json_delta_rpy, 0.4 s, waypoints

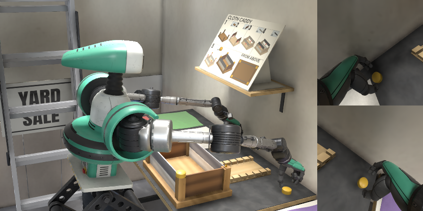R 708 -249 849, 0 -1 -100, 100 -1 0, 55, tips 15 12 124, 24 82 125, 7 82 125, -10 41 66, -22 40 59. L 736 203 849, 0 2 -100, -100 1 0, 55, tips 15 -12 124, 24 -82 125, 6 -82 125, -10 -40 66, -21 -39 59. Base. Camera -332 -1276 1660, 38 86 -34, 92 -40 2

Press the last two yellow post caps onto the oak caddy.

{"right": {"position": {"x": -0.2, "y": 0.6, "z": -31.7}, "grip": 0.48, "thumb": {"thumb_x": 0.5, "thumb_y": 3.6, "thumb_z": 0.0}, "index": {"index_x": 0.0, "index_y": -4.1, "index_z": 0.0}, "middle": {"middle_x": 0.0, "middle_y": -4.2, "middle_z": 0.0}, "ring": {"ring_x": -0.1, "ring_y": 0.1, "ring_z": 0.0}, "little": {"little_x": 0.2, "little_y": 0.0, "little_z": -0.4}}, "left": {"position": {"x": -1.5, "y": -0.3, "z": -32.2}, "rotation": {"roll": -0.4, "pitch": -0.3, "yaw": -0.1}, "grip": 0.48, "thumb": {"thumb_x": 0.1, "thumb_y": -3.6, "thumb_z": 0.0}, "index": {"index_x": -0.5, "index_y": 3.5, "index_z": 0.0}, "middle": {"middle_x": 0.0, "middle_y": 3.4, "middle_z": 0.0}, "ring": {"ring_x": -0.1, "ring_y": 0.1, "ring_z": -0.4}, "little": {"little_x": 0.4, "little_y": -0.5, "little_z": -0.3}}, "base": {"forward": -0.1, "left": -0.1, "turn_left": 0.0}}
